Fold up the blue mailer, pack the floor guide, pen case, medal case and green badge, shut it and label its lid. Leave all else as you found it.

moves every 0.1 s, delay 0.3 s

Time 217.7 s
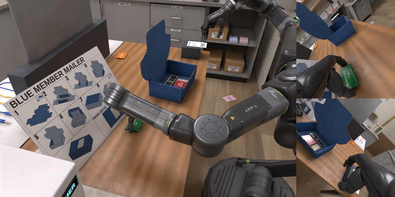C536 R583609541500600500402500518050t515514624i523579625m506579625r490540566l479539559e670588575 L485654422500600501467501406081t515502624i524405625m507406625r490460566l479461560e539612361

Lt500499500m500505500
Lt500497500i500501500m500501500
Lt500492501i500504500m500502500r500500499l500500499
L501499500t500486501i500506501m500505500r500500497l501500497
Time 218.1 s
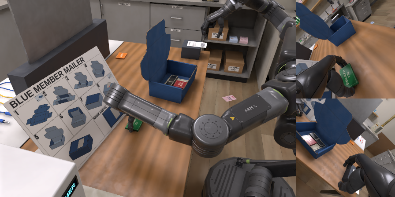C536 R582609541500600500402500518050t515514624i523579625m506579625r490540566l479539559e670588575 L485654422500600502467501406073t515497624i524409625m506409625r490460566l479461560e539612361

L501498500t501484500i500507500m500507499
L501496500r500500497l501499497
L501494500r500500497l501499497
L501491500t501486500m500507500
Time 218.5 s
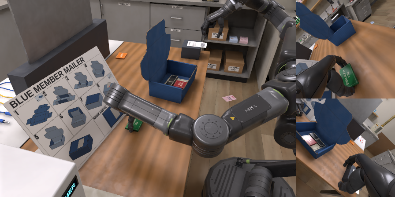C536 R582609541500600500402500518050t515514624i523579625m506579625r490540566l479539559e670588575 L485654422500600501467501405071t515496625i524410626m506409625r490460564l479461558e539612361

L501488500r500500497l500500498
L501485500
L501482500i499507501r500499497l500500498
L501482500
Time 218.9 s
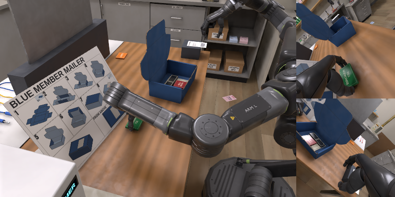C536 R582609541500600500402500518050t515514624i523579625m506579625r490540566l479539559e670588575 L485652422500600501467501406070t515495624i524410625m507410625r490460561l479460555e539611361

L501487500
Lr500499498l500499499
hold
hold
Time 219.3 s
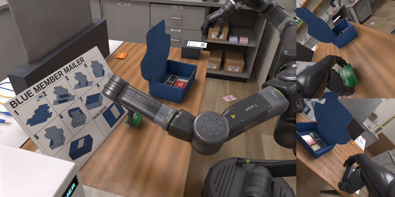C536 R582609541500600500402500518050t515514624i523579625m506579625r490540566l479539559e670588575 L485645422499600502467501406070t515495625i524410626m507410625r490459558l479460552e538609361

Lr499499499l500499499
L501497500
L501486500
L502472501500499500500
L508459506500497500500
L516455512500496500500
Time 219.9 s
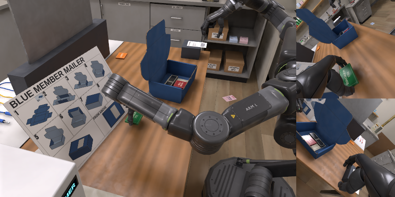C536 R582609541500600500402500518050t515514624i523579625m506579625r490540566l479539559e670588575 L485644422500600501467501406070t515495625i524410626m507410625r490458556l478458551e538609361

L529464522500494500500e504489490
L540479531500493500500
L547492536500492500500
L547497537500492500500
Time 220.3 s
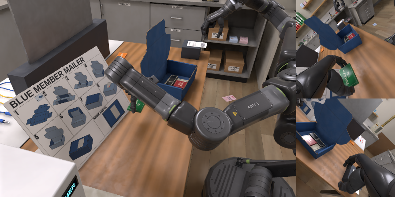C536 R582609541500600500402500518050t515514624i523579625m506579625r490540566l479539559e670588575 L489629425500600501471501404070t515495625i524410626m507410625r490458556l478458551e538605361

L546499539500492500500
L544499541500492499500
L539499546501492499500e492500515
L533499551501492499500e487499526
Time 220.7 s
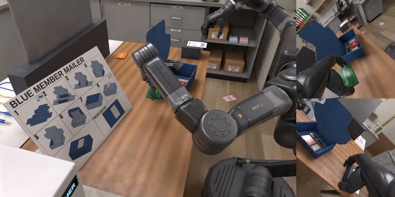C536 R582609541500600500402500518050t515514624i523579625m506579625r490540566l479539559e670588575 L507626439499600500482500402070t515495625i524410626m507410625r490458556l478458551e540604356

L525499555500492500500
L520500556500492500500
L517499556500492500500
L517500553500492500500
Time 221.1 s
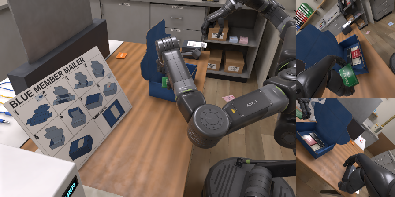C536 R582609541500600500402500518050t515514624i523579625m506579625r490540566l479539559e670588575 L522626458500600500493500400070t515495625i524410626m507410625r490458556l478458551e537604362

L515501545501493500500
L514503535501495500500
L512505524501496500500
L511505516e498499515
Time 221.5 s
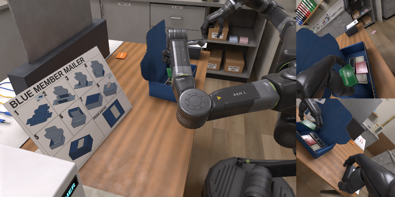C536 R582609541500600500402500518050t515514624i523579625m506579625r490540566l479539559e670588575 L528626480500600499504499400070t515495625i523410626m507410625r490458556l478458551e531604381

L507504508
L502500502500499501500
hold
hold
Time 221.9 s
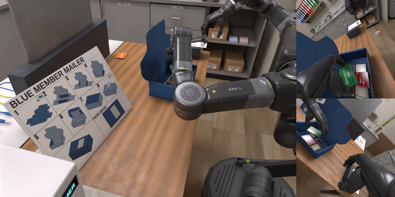C536 R583609541500600500402500518050t515514624i523579625m506579625r490540566l479539559e670588575 L533629490500600500509500400070t515495625i524410626m507410625r490458556l478458551e530605391

hold
hold
hold
L500500498
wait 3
